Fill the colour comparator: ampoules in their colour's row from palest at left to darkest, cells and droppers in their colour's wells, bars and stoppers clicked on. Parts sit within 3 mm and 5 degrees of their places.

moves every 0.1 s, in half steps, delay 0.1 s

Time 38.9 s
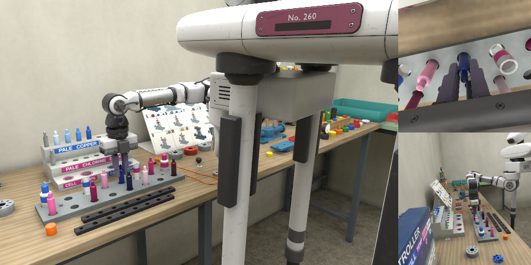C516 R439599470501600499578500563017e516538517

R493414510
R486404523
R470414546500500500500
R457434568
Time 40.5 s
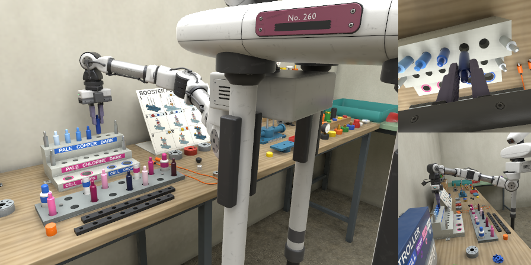C516 R405571523501600500578500563017e492532509

R499508501
hold
hold
hold
R500508500499500501500
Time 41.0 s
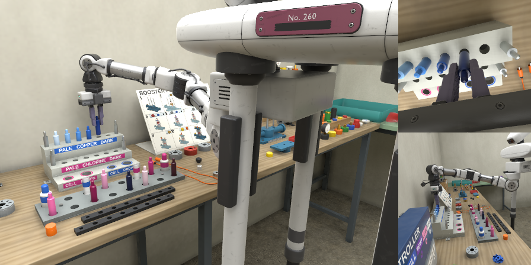C516 R405572523501600500578499563017e492532509

R500516500497500500500
R500524500
R500526500
R500530500
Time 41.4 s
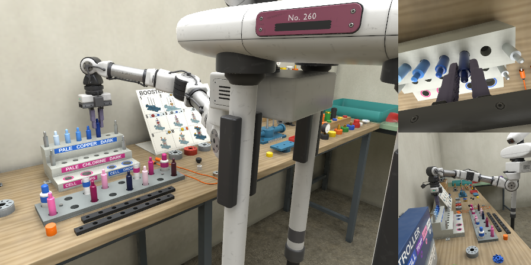C516 R405576523501600499578500563017e492535510

R500530500
R500522500
hold
hold
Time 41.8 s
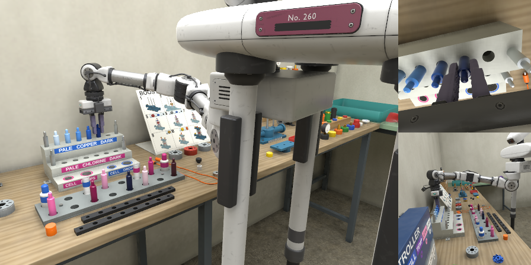C516 R405580523501600499578500563017e493537511

hold
R500500500500500500510
R500500500500500500509
hold
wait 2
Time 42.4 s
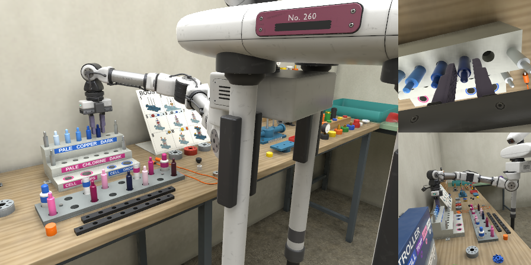C516 R405580523501600499578500563026e493537511

hold
R500484500
R501458499
R509432486500500500508
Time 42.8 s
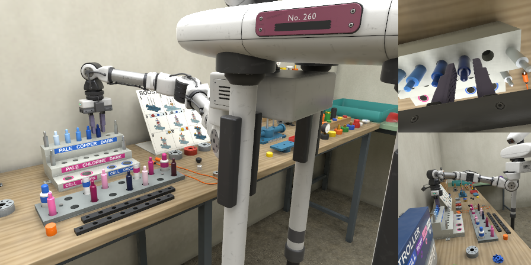C516 R405577523501600499578500563026e493535510

R521420468
R539438442
R553478423
R560516410
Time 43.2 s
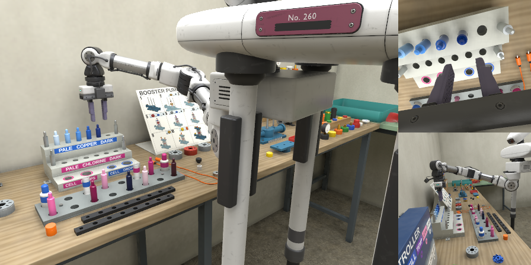C516 R412566513500600499578500563034e499529511

R563534407e565500517
R561538406
R561538406
R561538406
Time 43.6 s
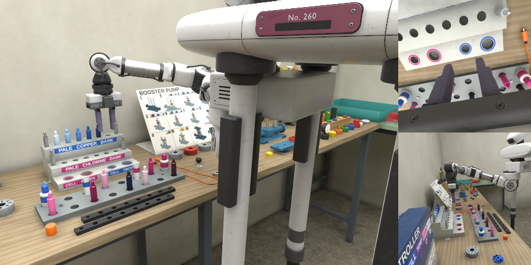C516 R424572495500600500578500563034e511529514

R563538407
R561538406
R563538404
R561538406
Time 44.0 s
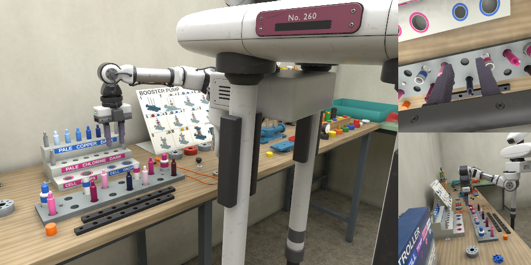C516 R436580476500600500578500563034e517530515

R561538408500502500500
R553534420
R541526437
R526516458
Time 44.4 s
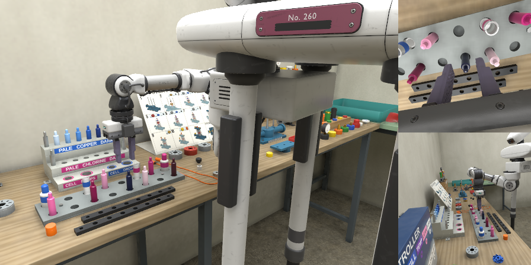C516 R447586460500600501578500562034e519530515

hold
R503502494
hold
hold
R500518500
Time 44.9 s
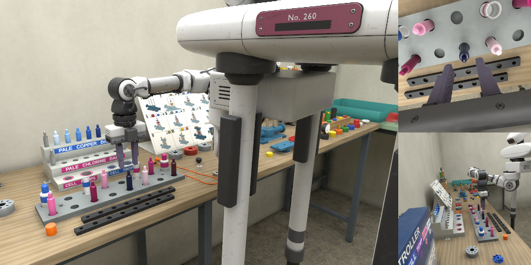C516 R449587458500600500578500562034e518530515

R499536501
R499548501499498499500
R500548500
R500544500
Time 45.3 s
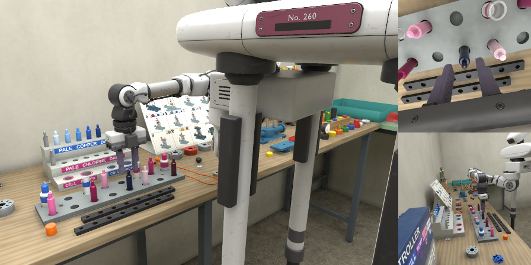C516 R448594458501600499578500563034e517534516

R500534500
R500520500
hold
hold
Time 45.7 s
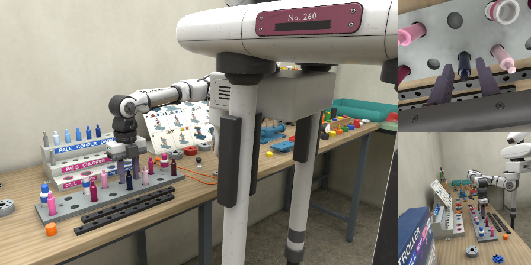C516 R448600458501600499578500563034e517536516

R500498500499500501480
hold
hold
hold
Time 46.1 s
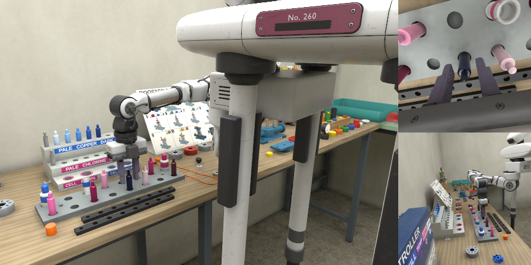C516 R448600458500600499578501563025e517537516

hold
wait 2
R500500500500502500496
hold
hold
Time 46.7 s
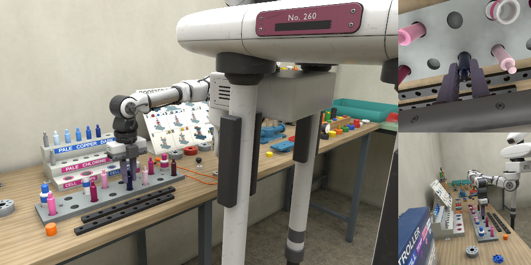C516 R448600458500600499578501562017e517536516

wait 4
R499472501
R497442506
R491416520
R481410538
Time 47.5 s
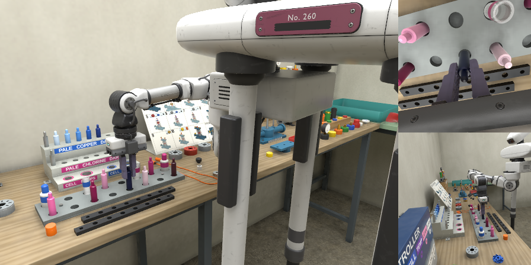C516 R448593458500600499578501562017e519533516

R467424563501498499500
R457448585
R450468597
R448478601
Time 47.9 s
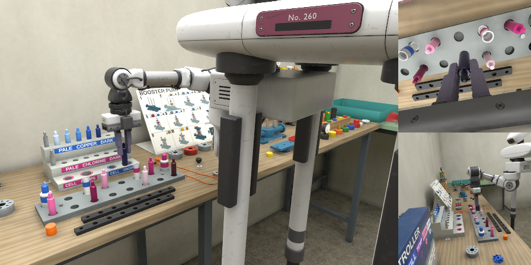C516 R441579472501600499578500563017e520530515

R447482603
R447484603
R447484603
R447484603
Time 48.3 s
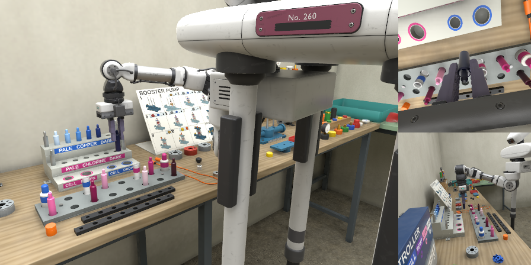C516 R431575492501600499578500563017e516532515

R447484603
R447484603504500501500
R447484603
R447486600
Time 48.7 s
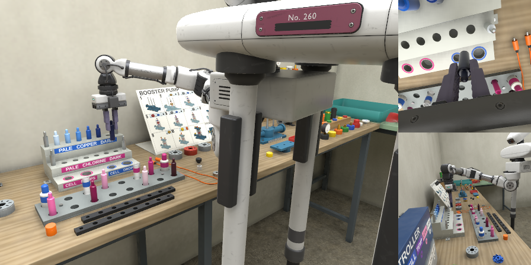C516 R421572513501600499578500563017e507532514

R456496586
R466504565
R480510537
R491510514
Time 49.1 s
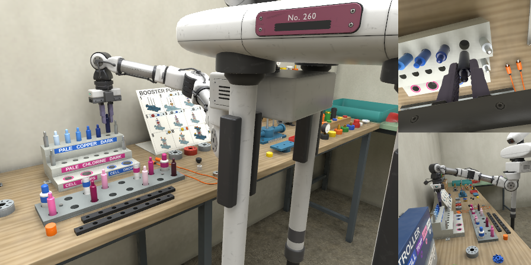C516 R413571529501600499578500563017e498533512

R497508503
R500504500
hold
hold
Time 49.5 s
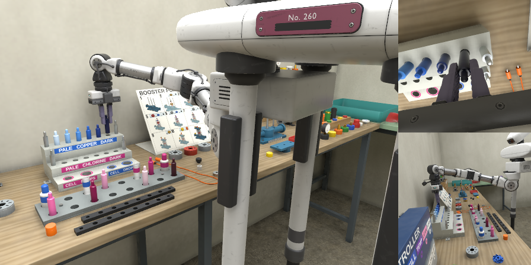C516 R412572529501600500578499563017e498533512

hold
R500508500497500500500
R503516500
R503522500
R500524500
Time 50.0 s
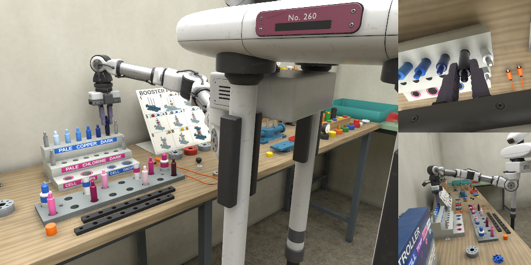C516 R413574529501600499578500563017e499535512

R500528500
R500530500
R500520500
R499508499
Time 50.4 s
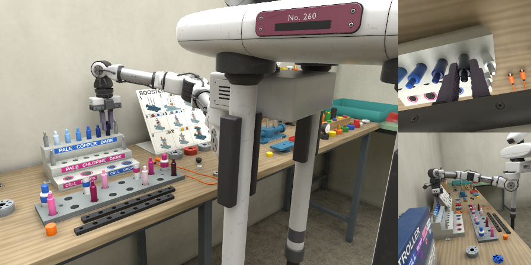C516 R413580529501600499578500563017e500537513

hold
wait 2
R500500500500500500510
R500500500500500500509
hold
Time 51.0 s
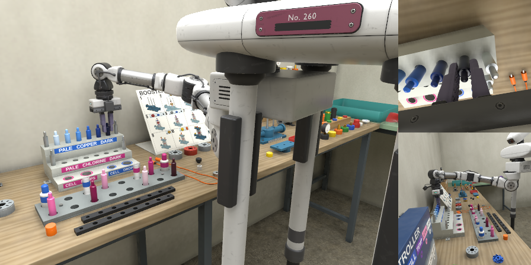C516 R412580529501600499578500563021e500537513

hold
R501484499
R503458497
R513438482500500500508
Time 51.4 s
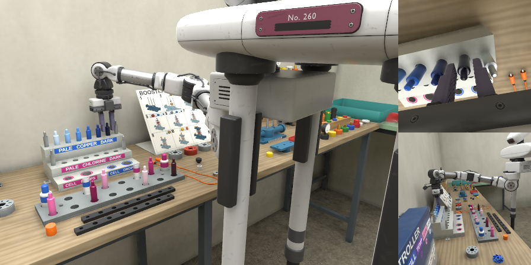C516 R413577529501600499578500563026e499535513

R530434459
R549454438
R561486423
R566516413e573492512
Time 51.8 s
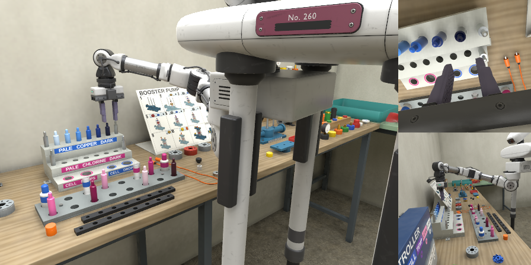C516 R421567518500600500578500563034e508530513

R569528410e572500510
R569530410
R567530411
R566530410
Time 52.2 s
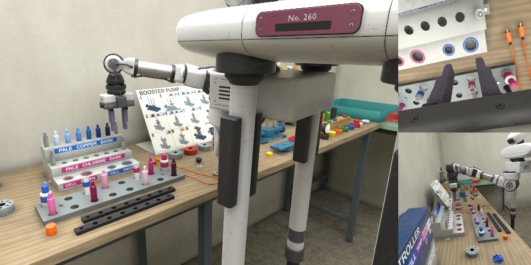C516 R434573500500600500578500563034e522531515

R567530411
R569532410
R567530411
R566532413
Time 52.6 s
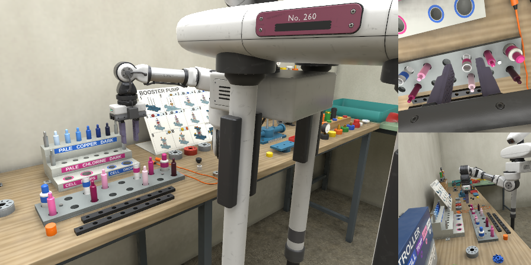C516 R447579483500600500578500563034e531532515

R564532414
R556534425
R540534447
R523528469500502500500
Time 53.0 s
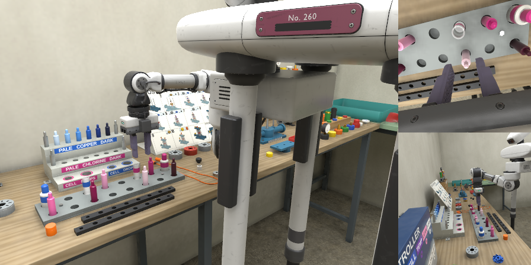C516 R458585468500600500578500563034e535533515

hold
hold
R500500500
hold
R500504500
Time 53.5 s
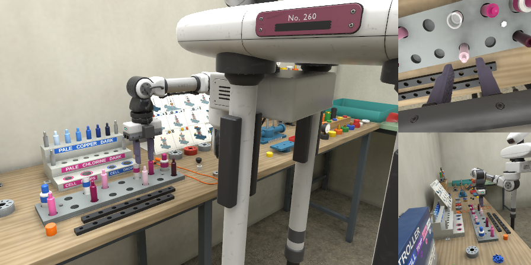C516 R460587466500600500578500562034e535533516

R500518500
R499534499
R499546499e496514504
R500548500e499516504
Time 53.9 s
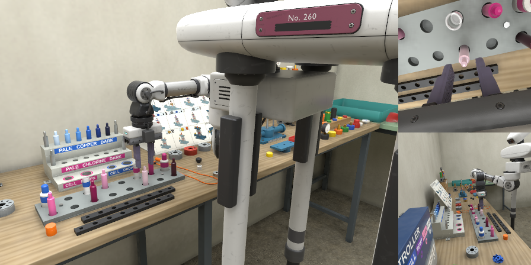C516 R459593466500600500578500562034e535535516

R501542501500498500500e497516503
R500534500e499516504
R500520500e500508503
hold
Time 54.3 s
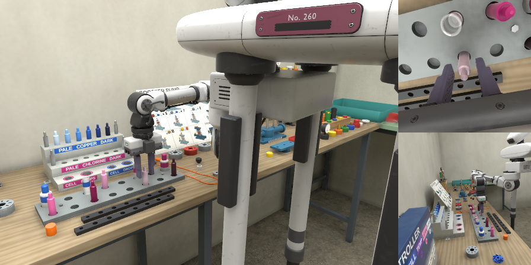C516 R459600466500600500578500563034e534538517

hold
R500500500500500500480
hold
hold
hold
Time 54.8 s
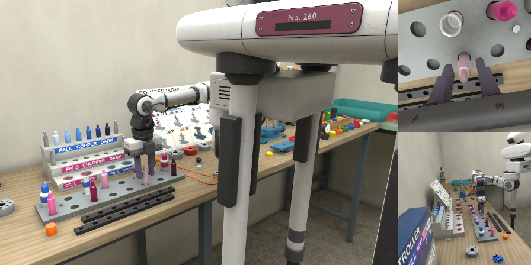C516 R459600466500600500578500563022e534538517

hold
hold
R500498500500500500496
hold
hold
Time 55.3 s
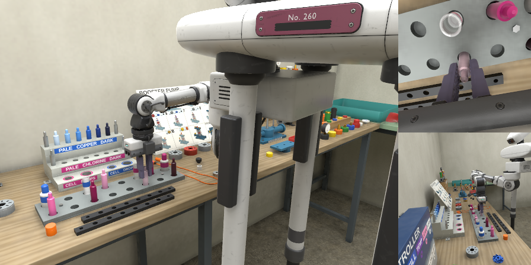C516 R459600466500600500578500563017e534538517

hold
R499474501
R496446501
R480422506
R460418511
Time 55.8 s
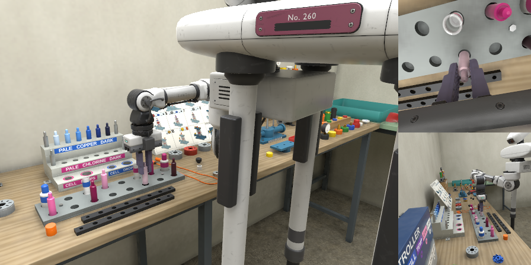C516 R459593467500600500578500563017e534534516

R432434519
R412458525
R398482528
R394496529
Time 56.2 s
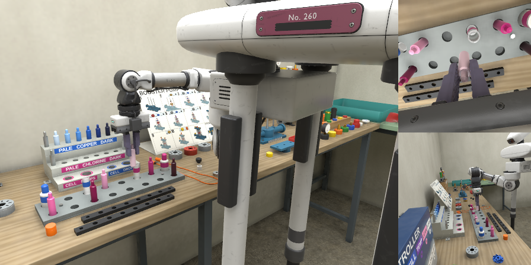C516 R445581471501600499578500563017e521530515

R394502529
R394502529
R392502530
R392502530
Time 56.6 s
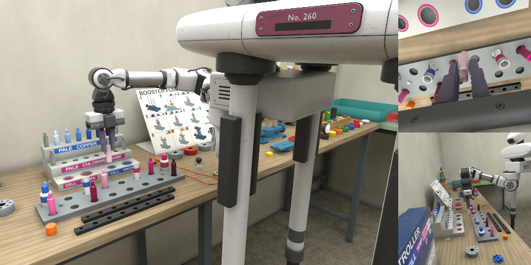C516 R423581476501600499578500563017e503531512

R394502532
R394502529
R392504530
R397504529
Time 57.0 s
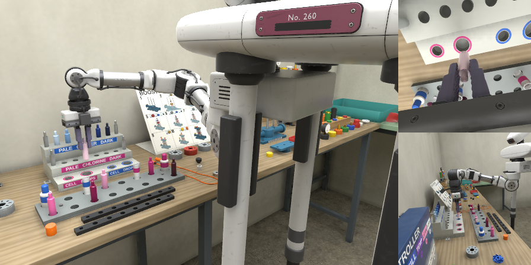C516 R402581482501600499578500563017e486533506

R415510525
R436516518
R463518511
R486514506
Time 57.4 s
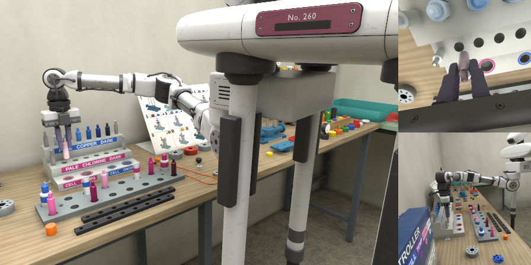C516 R386583487501600499578500563017e474535500

hold
R501502501
hold
hold
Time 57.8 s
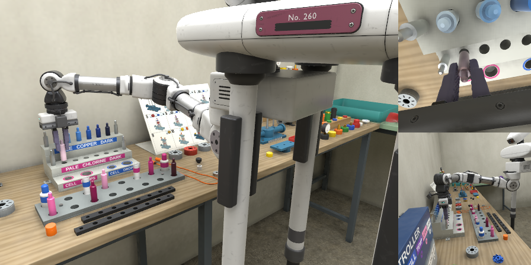C516 R386585487501600500578500563017e474536500

hold
R501508499
R501518499
R500524500
R500526500
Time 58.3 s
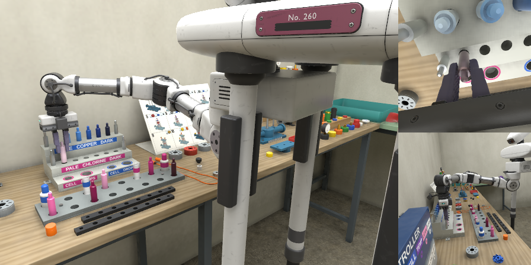C516 R386587487501600500578500563017e474537501

R499530499
R500532500
R500520500
R500508500
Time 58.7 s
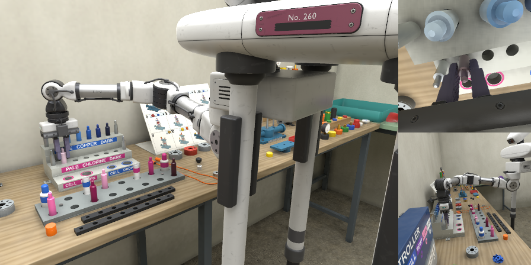C516 R386593487501600500578500563017e474540501

hold
hold
R500502500500502500510
R500502500500502500509
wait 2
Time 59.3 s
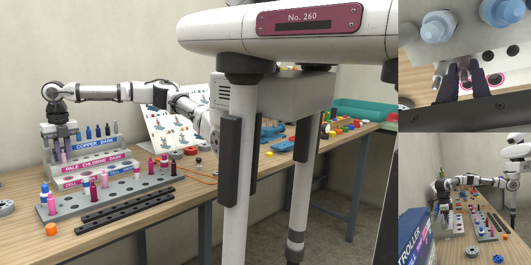C516 R386593487501600500578499562027e474540501

R500484500
R500458500
R506430497
R516410490
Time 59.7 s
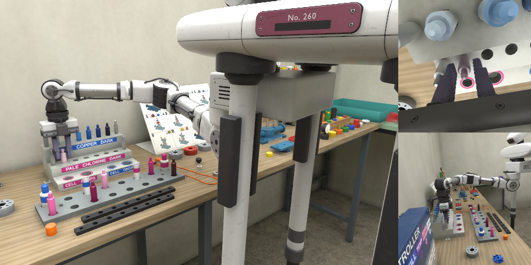C516 R386588487501600500578499562026e475536500

R538420476500500500508
R564454459
R585494450
R591520444
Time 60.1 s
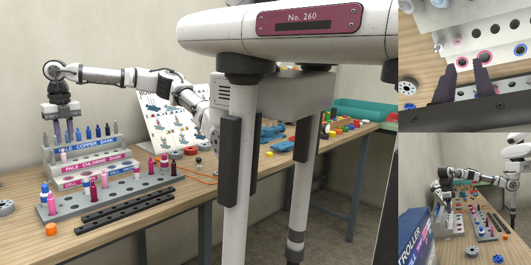C516 R395575481500600500578500562026e483530504

R591532444
R589536443e561500527
R591538444e556500523
R589536445
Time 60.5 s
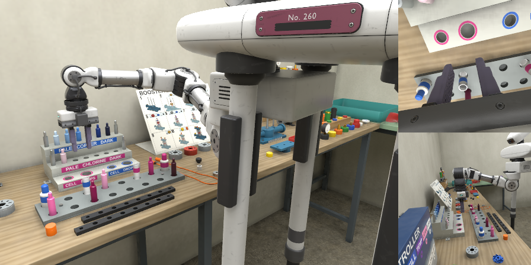C516 R413581470500600501578500562034e495530509

R578532451
R561524462
R540516475
hold
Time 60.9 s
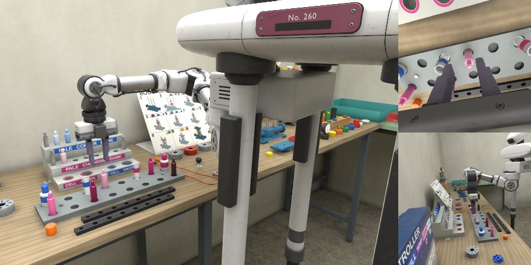C516 R427587461500600500578500562034e502530512

hold
R500502500
hold
R500504500
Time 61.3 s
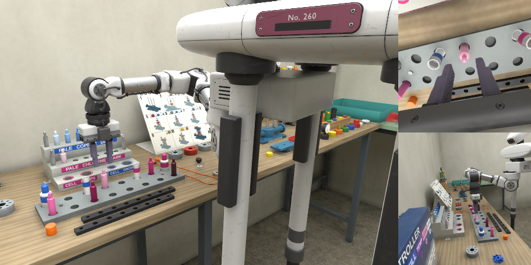C516 R428587460500600500578500562034e502531512

R500518500
R500534500
R500546500
R499548501
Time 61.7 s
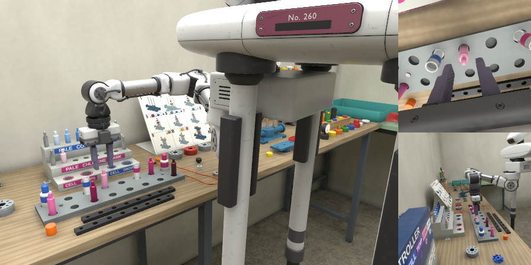C516 R428592460501600500578500562034e502533513

R500544500
R500534500
R500520500
hold
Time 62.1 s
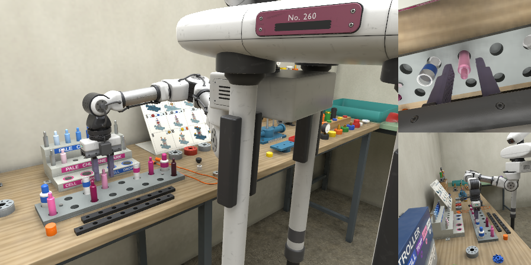C516 R428600461501600500578500562034e501536513

hold
R500498500500500500480
hold
hold
hold
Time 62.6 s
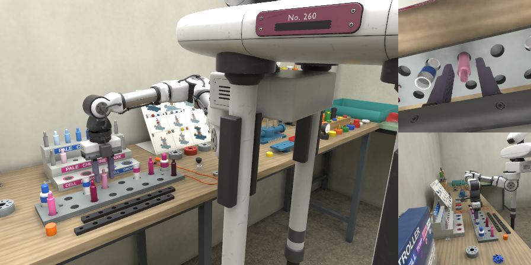C516 R428600461501600500578500563030e501536513

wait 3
R500500500500500500496
hold
hold
R499472501
R496440504
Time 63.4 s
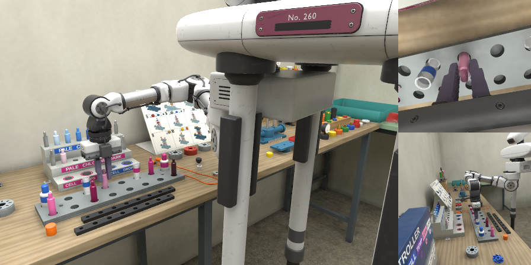C516 R428600461501600500578499562017e501536513

R480416517
R463414534
R440436553
R425464569
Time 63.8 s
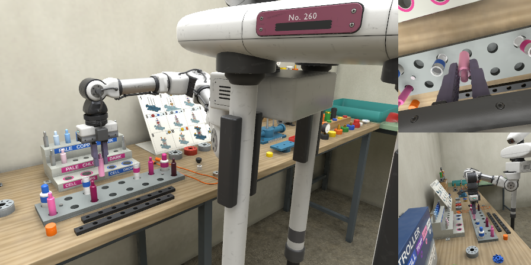C516 R423584465501600500578500562017e500530511

R416488577
R413498580
R413502580
R415506579
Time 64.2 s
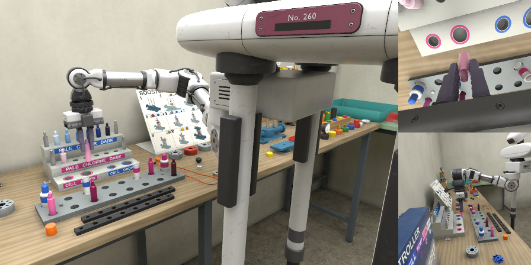C516 R407581480501600499578499562017e490532508

R427512566
R443516551
R469516528
R489514511
